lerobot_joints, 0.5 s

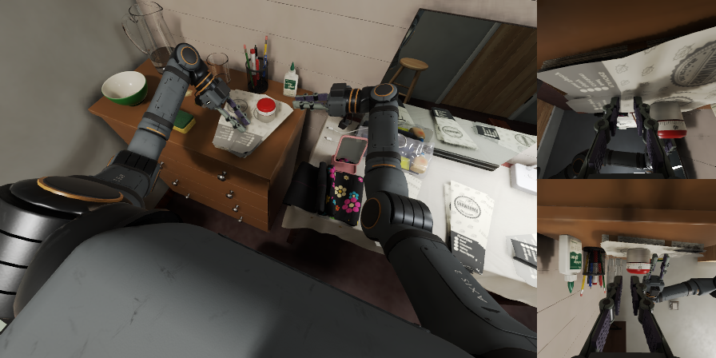R joints 48 -15 45 59 -81 -82, 624 144 97, 0 94 -34, -100 0 0, 14. L joints 25 37 81 76 -106 -82, 515 298 41, 2 -64 -76, 100 2 0, 24. Torso joints 628. Camera 114 28 544, 43 19 -88, 40 -92 0
{"right_j1.pos": 48.3, "right_j2.pos": -15.4, "right_j3.pos": 45.1, "right_j4.pos": 58.7, "right_j5.pos": -81.3, "right_j6.pos": -82.4, "right_grip.pos": 13, "left_j1.pos": 24.7, "left_j2.pos": 36.7, "left_j3.pos": 80.8, "left_j4.pos": 76.5, "left_j5.pos": -105.7, "left_j6.pos": -82.0, "left_grip.pos": 22, "t1.pos": 628.4}

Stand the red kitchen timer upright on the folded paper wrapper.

{"right_j1.pos": 48.2, "right_j2.pos": -15.5, "right_j3.pos": 45.3, "right_j4.pos": 58.7, "right_j5.pos": -81.4, "right_j6.pos": -82.3, "right_grip.pos": 13, "left_j1.pos": 20.7, "left_j2.pos": 41.4, "left_j3.pos": 87.6, "left_j4.pos": 82.2, "left_j5.pos": -104.3, "left_j6.pos": -77.8, "left_grip.pos": 22, "t1.pos": 628.2}
